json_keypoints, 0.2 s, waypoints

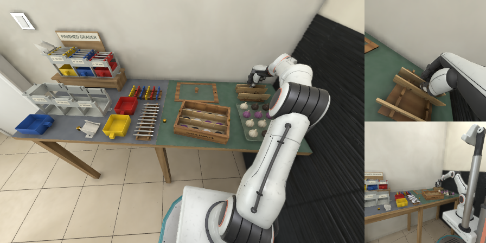R 870 -179 53, 15 0 -99, 99 7 15, 0, tips 21 57 176, 33 76 178, 9 76 177, -14 57 85, -30 57 77. Base. Camera 18 168 614, 63 10 -77, 16 -99 0
{"arm": {"points": [852.5, -179.3, 171.8, 860.4, -179.5, 51.6, 880.1, -178.0, 54.6], "thumb": [21.3, 56.7, 176.1], "index": [33.4, 76.0, 178.0], "middle": [9.1, 76.2, 177.4], "ring": [-13.9, 57.4, 85.1], "little": [-30.2, 57.4, 76.7]}, "base": [0.0, 0.0, 0.000]}

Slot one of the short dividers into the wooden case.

{"arm": {"points": [852.5, -179.3, 171.9, 860.4, -179.4, 51.8, 880.1, -178.0, 54.7], "thumb": [24.3, 83.1, 165.4], "index": [30.8, 63.8, 173.4], "middle": [8.0, 65.0, 172.2], "ring": [-14.0, 58.2, 81.6], "little": [-30.1, 58.1, 74.1]}}
